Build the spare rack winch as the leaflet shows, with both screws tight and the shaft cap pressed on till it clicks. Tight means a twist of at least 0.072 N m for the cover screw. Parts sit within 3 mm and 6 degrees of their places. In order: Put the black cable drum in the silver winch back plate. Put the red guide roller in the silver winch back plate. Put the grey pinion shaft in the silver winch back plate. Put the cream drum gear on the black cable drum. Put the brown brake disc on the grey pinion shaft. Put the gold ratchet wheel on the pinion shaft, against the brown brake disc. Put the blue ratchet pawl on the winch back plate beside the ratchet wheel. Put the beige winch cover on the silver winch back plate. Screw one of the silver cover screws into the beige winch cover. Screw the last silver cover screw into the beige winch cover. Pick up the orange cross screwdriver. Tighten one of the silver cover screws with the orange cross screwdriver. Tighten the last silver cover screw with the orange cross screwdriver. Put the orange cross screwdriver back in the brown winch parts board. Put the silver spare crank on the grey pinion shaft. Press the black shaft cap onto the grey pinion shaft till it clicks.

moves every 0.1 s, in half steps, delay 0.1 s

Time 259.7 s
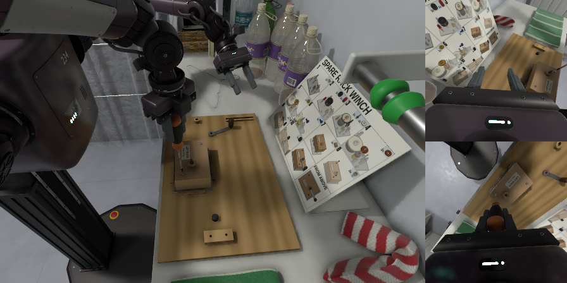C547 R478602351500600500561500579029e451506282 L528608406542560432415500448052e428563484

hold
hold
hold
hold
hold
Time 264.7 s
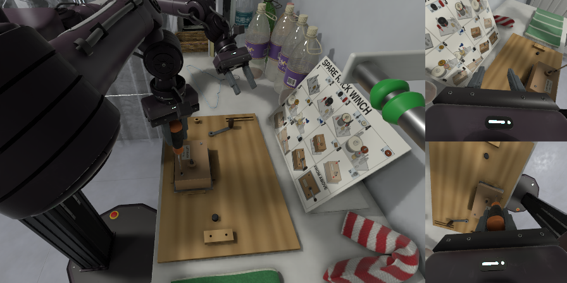C547 R478606350500600500414500450029e470527277 L528607406542560432415500448052e428563484

hold
hold
hold
hold
R499498496502494500500e496496499
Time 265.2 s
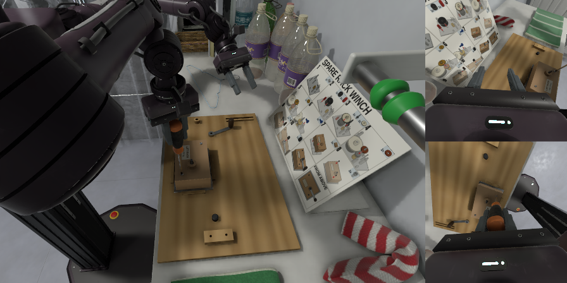C547 R478606351500600500414500450029e470527277 L528608406542560432415500448052e428563484

R499494496502490500500e488484499
R498476498e479470502
R494460499500494498500e470460506
R495454503500484498500e469460510
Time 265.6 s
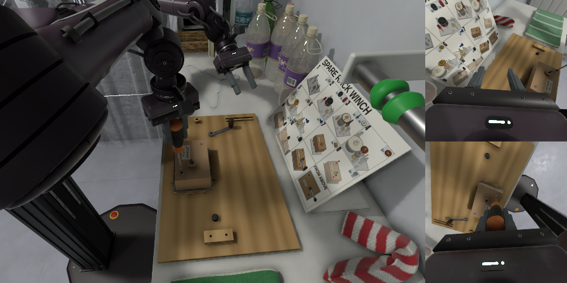C547 R479603350500600501416500446029e467523277 L528607406542560432415500448052e428563484

R501460506500470500500e484476515
R505474513500450500500
R510490519500430500500
R511498523500418500500
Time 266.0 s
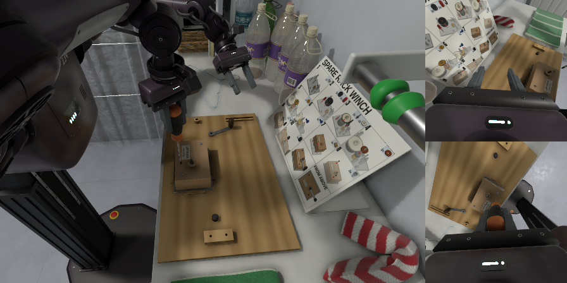C547 R479595353500600501431501427029e462517279 L528607406542560432415500448052e428563484

R507498526500412498500
R507500526500410498500e495482534
R507502526500410498500e492482535
R507504526500410498500e495486534
